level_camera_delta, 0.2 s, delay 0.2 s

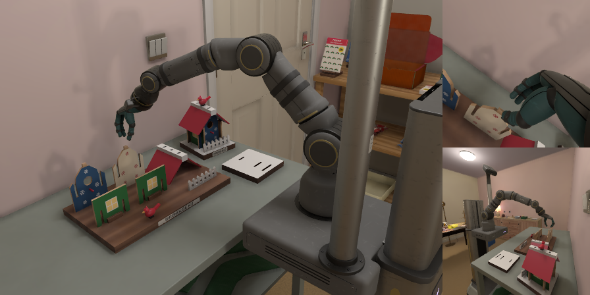R -302 496 1100, -15 98 -13, -73 -2 68, 24, tips 13 21 104, 18 58 105, 3 57 105. Base. Camera 688, -1 45 90, 100 3 0

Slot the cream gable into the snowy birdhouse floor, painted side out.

R494512499500500501501t500500500i500500500m500500500 B500500500
